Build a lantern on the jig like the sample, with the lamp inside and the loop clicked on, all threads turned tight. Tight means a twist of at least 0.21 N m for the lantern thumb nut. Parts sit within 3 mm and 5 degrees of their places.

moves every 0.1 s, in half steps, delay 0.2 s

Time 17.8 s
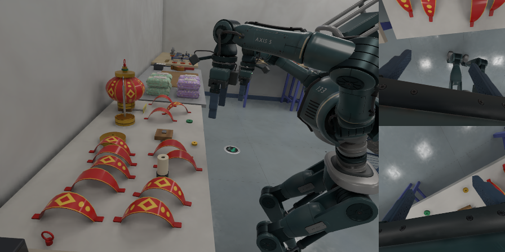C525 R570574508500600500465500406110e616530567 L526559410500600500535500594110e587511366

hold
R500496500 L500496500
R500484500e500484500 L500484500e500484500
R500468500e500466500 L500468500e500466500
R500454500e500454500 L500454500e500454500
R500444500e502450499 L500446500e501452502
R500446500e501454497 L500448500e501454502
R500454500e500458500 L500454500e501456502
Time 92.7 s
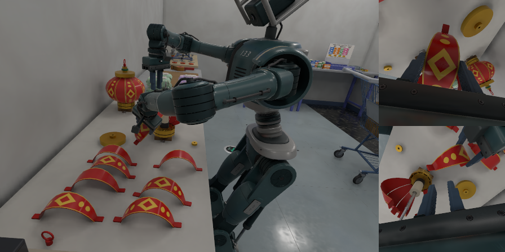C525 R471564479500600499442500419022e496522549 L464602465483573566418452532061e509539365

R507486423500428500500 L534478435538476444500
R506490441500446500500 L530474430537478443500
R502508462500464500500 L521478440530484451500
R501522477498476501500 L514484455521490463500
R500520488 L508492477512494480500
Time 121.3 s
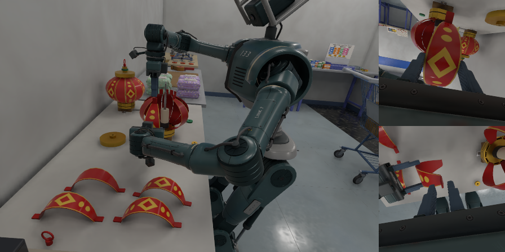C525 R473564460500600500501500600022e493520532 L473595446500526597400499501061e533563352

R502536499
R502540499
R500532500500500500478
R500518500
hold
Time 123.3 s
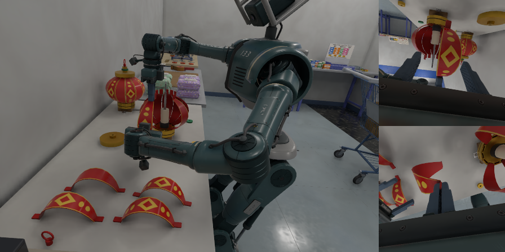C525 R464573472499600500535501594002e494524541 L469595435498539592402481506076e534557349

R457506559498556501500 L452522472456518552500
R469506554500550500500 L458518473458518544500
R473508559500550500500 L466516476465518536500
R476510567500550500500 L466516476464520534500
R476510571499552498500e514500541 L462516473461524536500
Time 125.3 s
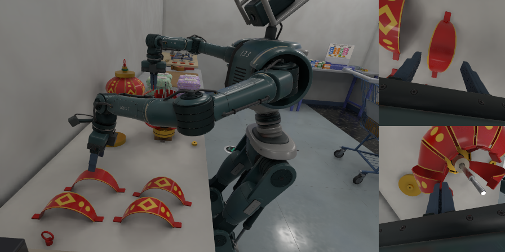C525 R463575519500600500600500498002e511525578 L431613409474597499498501600076e507545369

hold
hold
hold
R509504500 L496514500
R516506500503502501500 L491530500
R514508501 L489542501
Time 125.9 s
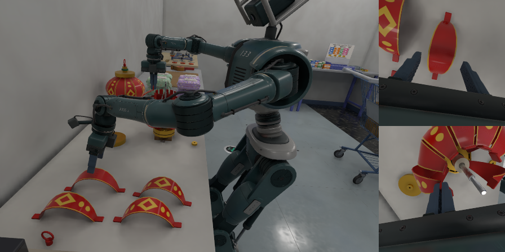C525 R464575519500600500600500498002e511525578 L431615409474597499498500600076e507546369

R506510499 L489542501
R502518499 L491538500
R500524500 L492532498
R500528500 L495520498
R501528502
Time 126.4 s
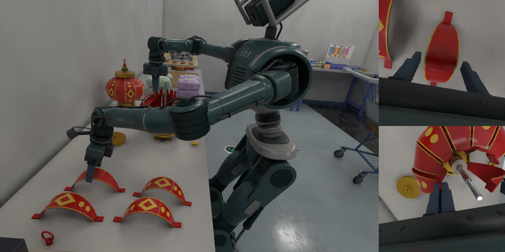C525 R465580519500600501600500497002e512527579 L428624409474597499498500600076e506551373

R501516502
hold
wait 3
R498500501
hold
R499500503
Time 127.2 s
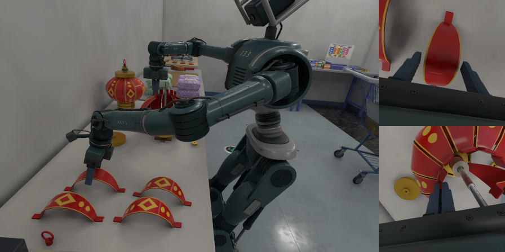C525 R465583519500600500600500497002e512529579 L428625409474597499498500600076e505551374

hold
hold
hold
R500500500503500501512 L500500500500500500482
hold
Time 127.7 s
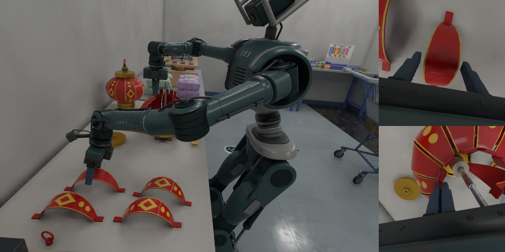C525 R465583519500600500600500497002e512529579 L428625409474597499498500600076e505551374

hold
hold
hold
hold
R500486500 L500488500500500500496
R500464500 L500464500e498478492
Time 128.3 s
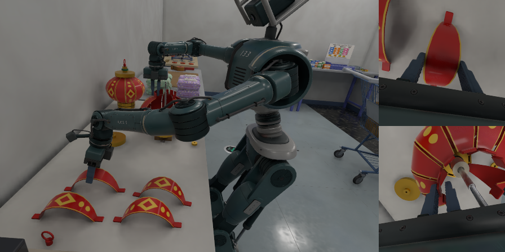C525 R465583519499600501600501497014e512529579 L428625409474597499498500600061e505551374

R501450493498494501500 L505446504504496500500e502470483
R502452478500484500500 L513442511512490498500e508474477
R504464459499468498500 L520454516522482494500
R507474439499454498500 L523472521528478493500
R509482426500444500500 L533486530536472491500
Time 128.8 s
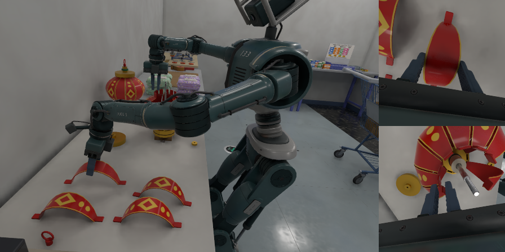C525 R466573517499600501600501505014e510524576 L430614411475597503493495600061e507546369

R509482422500440500500e466482448 L546486541548464487500
R508484424500442500508 L549482541552460482500
R508486433500448500500 L547484538550462479500
R507486432500448500500 L540486535541470479500
R509482419500438500500 L534486531536474482500
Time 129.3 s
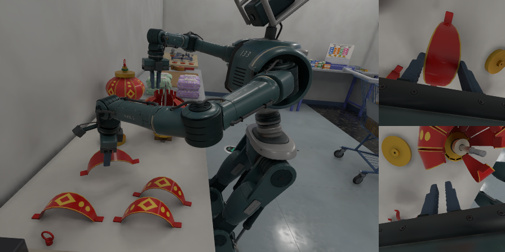C525 R468568496499600501583500556022e502521563 L441609421481591536458459581061e515550361

R511482418500438500500 L536484530536474478500
R508486433499448498500 L546482536545470470500e528510477
R506486437497452499500 L550480541547470465500
R508484424498442501500 L547480538544472464500
R510484416500438500500 L539482533539476467500
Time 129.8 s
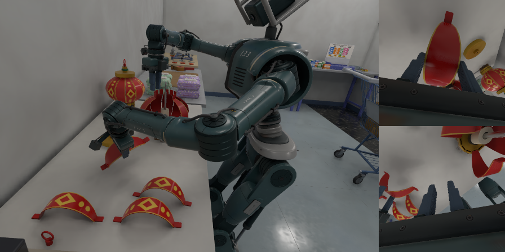C525 R470564479500600500550500587022e496519548 L451605429487578561432448552061e522553355

R508486429500446500500 L533486525532482471500
R506498449500460500500 L535484526532484468500
R503516469498474501500 L542480534537484461500
R504522482498484501500 L549476539541482451500
R501512493 L552474540546484447500
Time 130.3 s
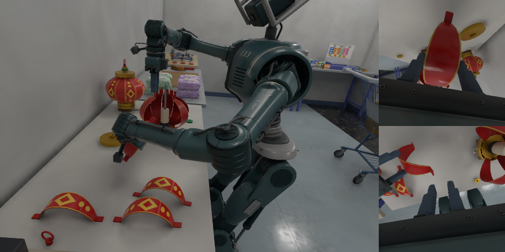C525 R473563461500600500504500600022e493519533 L462600438495554584408464518061e528558352

L547476535540488452500
R500500500 L535482526531490462500
L522488515520494475500
L510496506
hold
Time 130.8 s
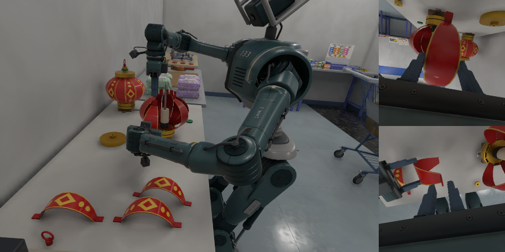C525 R473564460499600499501501600022e493520533 L473595446500527596400498500061e534564352

hold
R500520500
R501538497
R501542497
R499532498500500500478
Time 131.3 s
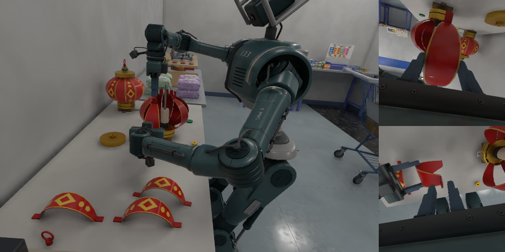C525 R473567460499600499501501600022e493521533 L473595446500526597400499500061e534564352

R500518500
hold
hold
L501500502500500500515
hold
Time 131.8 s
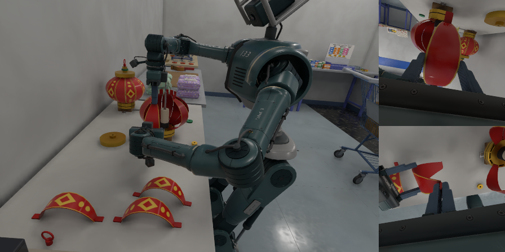C525 R473572460499600500501500600003e493524533 L473595446500526597400499500061e534564352

L500500500
hold
R501500502 L500498496
R501500518 L501494477
R502500536 L501490456499500503500
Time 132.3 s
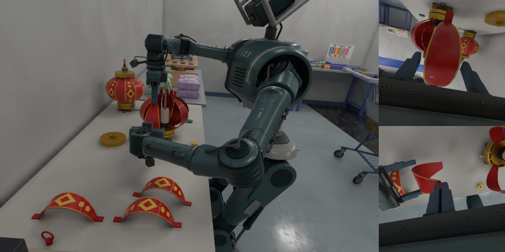C525 R473572460499600500501500600002e493524533 L473595446500526597400499501076e534564352

R504498548 L504494450492502511500
R507498549 L508500457485506522500
R509500548 L514508464475510537500e517464477
R509500548 L518516467467514548500
R509500552502502499500 L522520465460518555500
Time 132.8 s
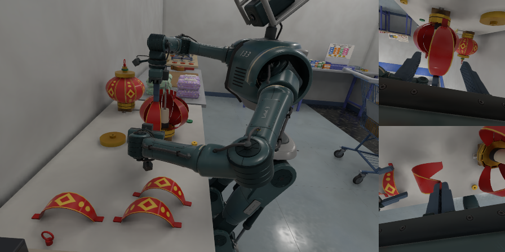C525 R474572470499600499501501600002e494524544 L474594436499533594401488504076e539558347

R509500557 L522522462456522557500
R509500557 L519518464461522549500
R509500552 L516516471465522540500
R509500548 L516514471464524538500
R508500546 L518516467461528540500
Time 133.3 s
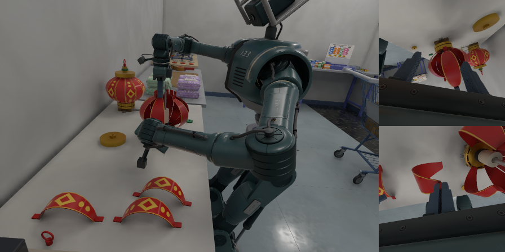C525 R476572484499600500502500600002e498525557 L479598427492562578419450531076e545550341

R505504557 L521518460456534541500
R503510570 L522518458452538541500
R502512568 L518516462457534533500
R502510556 L515512469462532526500
R502506531 L518514467461534524500
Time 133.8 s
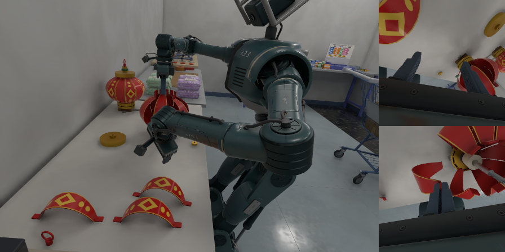C525 R477574501500600500502500600002e506526571 L485603417484584551457447573076e549544339

L521514463455540526500
R500500500 L522514458449546524500
L519514457447546520500
L518514462454540517500
L512514473465532511500
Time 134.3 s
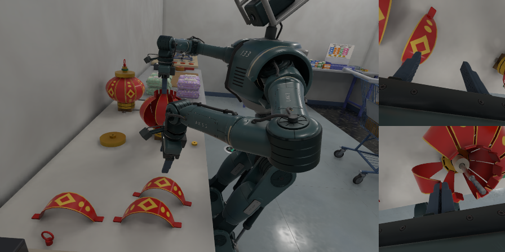C525 R477575505500600500502500600002e508527574 L490606408479595524495474596076e550543338

L505524481475522505500
L499536489485514502500
L497528495492506502500
hold
L501500502500500500500
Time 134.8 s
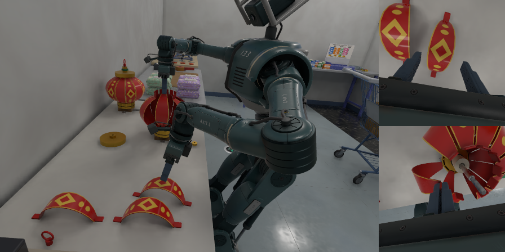C525 R477575505500600500502500600002e508527574 L491613402475597505518500598076e548546339

hold
R499500503 L498502501
R500502509497502499500 L494516501
R500506516 L490530503
R498510513 L489540504e487512505
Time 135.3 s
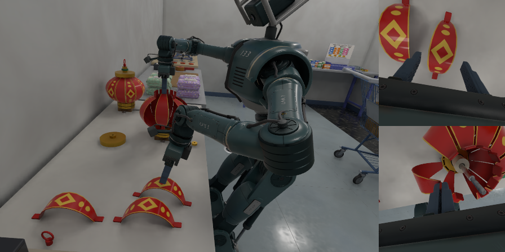C525 R477575505500600500502500600002e508527574 L491613403475597505518500598076e548546340

R498512505 L488540502
R501516502 L489538501
R501522502 L492532502
R500528500 L497520502
R499526498
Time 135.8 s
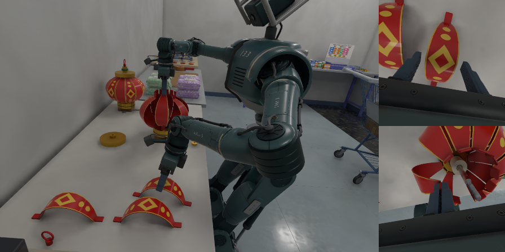C525 R477579507500600499503501600002e509529576 L488624403475597505518500598076e544550342

R502516499
R502506499
hold
hold
hold
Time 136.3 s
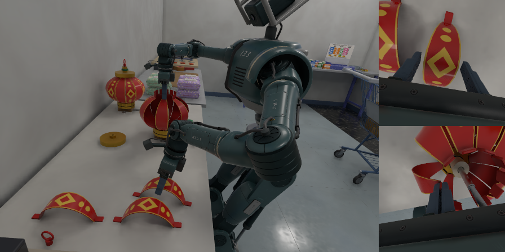C525 R477583507500600499503501600002e509531576 L488625403475597505518500598076e544551342

hold
hold
R499498498
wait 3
R500500500500500500512 L500500500500500500482
hold
hold
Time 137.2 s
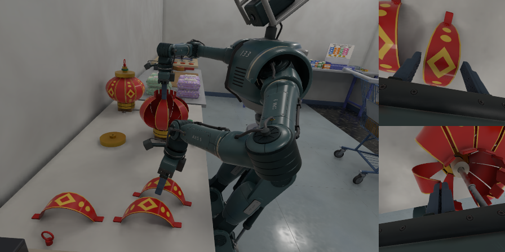C525 R477582507500600500503500600003e509531576 L488625403475597505518500598072e544551342

hold
hold
hold
R500488500 L500488500500500500496
R500464500 L500466500
R498450492 L497448504506496499500
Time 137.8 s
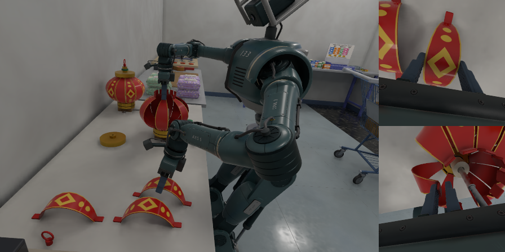C525 R477582507500600499503501600014e509531576 L488624403475597505518500598061e544550342

R498452480e488470484 L497442511514488497500
R496462461 L493454520522480494500
R495472443500498500500 L490472526527474491500
R492480433 L488484536536466487500
R493484435 L487486546547458481500
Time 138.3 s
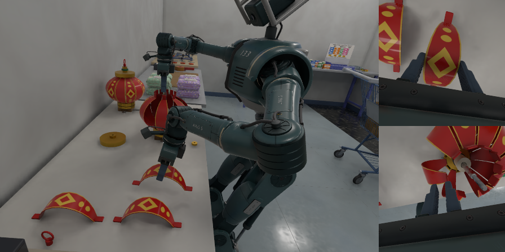C525 R477571499500600499503501600014e505524569 L487612407477596516505485599061e546547340

R494484437500500500508 L484484548550456479500
R494482432 L484482546547458478500
R492480429 L487484542540464477500
R492482433 L487486535536470478500
R492482438 L488486536536470475500
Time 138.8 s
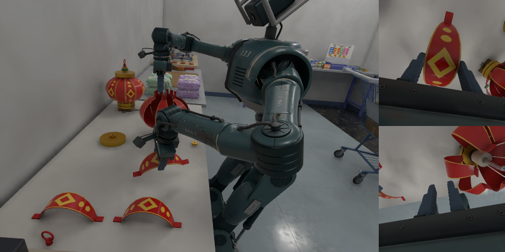C525 R475566480500600500502500600022e497521553 L483608419484586548461450577061e545548341

R494482432 L486482545543464467500
R493482430 L485478547545464461500
R494484437 L486480545542468460500
R494494453 L488482539537474463500e485516511
R497514467 L489484534531480466500
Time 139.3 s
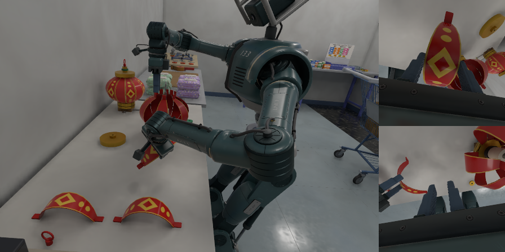C525 R473562464500600500502500600022e494518537 L479604429490570571429445544061e542553343

R497522483500498500500 L488482532532482463500
R499514494 L488480539538480453500
L486478545540478445500
R500500500 L484474548541480442500
L485478543537484447500
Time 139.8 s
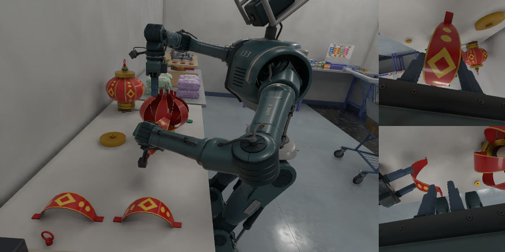C525 R473564460500600500501500600022e493519532 L476599439497546589406469513061e538560348

L487482530529490461500
L494488517519494476500
L498494508508496489500
hold
L500500500500500500500
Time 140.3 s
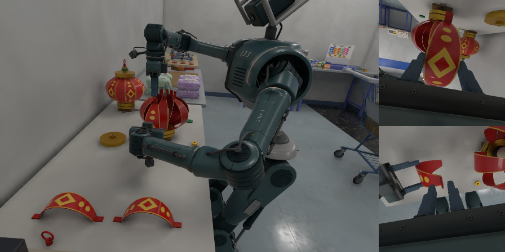C525 R473564460500600500501500600022e493519532 L473595446500526597400499500061e535566353

hold
hold
R502520499
R503538501499502503500
R503542501
R500530500498500501478
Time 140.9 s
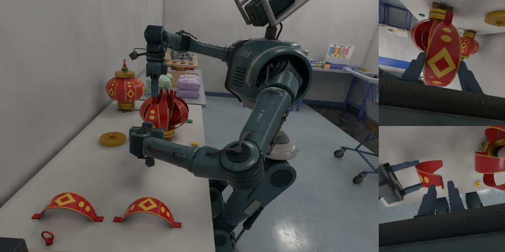C525 R473569460499600499502501600022e493521533 L473595446500526597400499500061e535566353

R500516500
hold
R500502500
L500500500500500500515
hold
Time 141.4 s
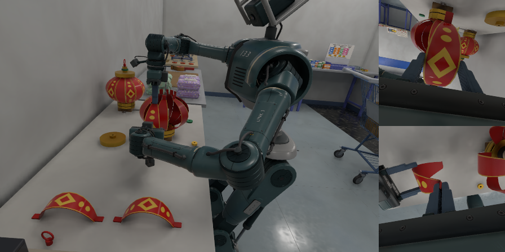C525 R473572460499600499502501600002e493523534 L473595446500526597400499500062e535566353

hold
hold
R502498503 L500500496
R507498517500496500500 L501496477
R513496532500492500500 L501490456498500501500
